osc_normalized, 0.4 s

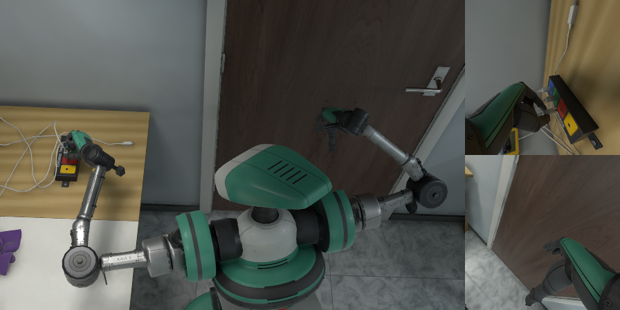R 397 -280 980, -1 1 -100, 100 0 -1, 96, tips 15 -12 123, 21 106 124, 4 106 125, -13 107 122, -28 104 102. L 572 524 861, 21 73 -65, -96 27 -1, 1, tips 16 -35 125, 16 -58 125, 6 -44 66, -10 -42 58, -22 -41 53. Base. Camera -551 363 2500, 51 -18 -84, -24 -97 6

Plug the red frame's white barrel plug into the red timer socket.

[0.000, 0.000, 0.000, 0.000, 0.000, 0.000, -1.00, 0.000, 0.000, 0.000, 0.000, 0.000, 0.000, 0.000, 0.000, 0.000, 0.000, 0.000, 0.000, 0.000, 0.000, 0.000, -0.005, 0.002, -0.065, 0.015, -0.038, -0.014, 1.00, 0.000, 0.000, 0.000, 0.000, 0.000, 0.000, 0.000, 0.000, 0.000, 0.000, 0.000, 0.000, 0.000, 0.000, 0.000, 0.000, 0.000, 0.000]
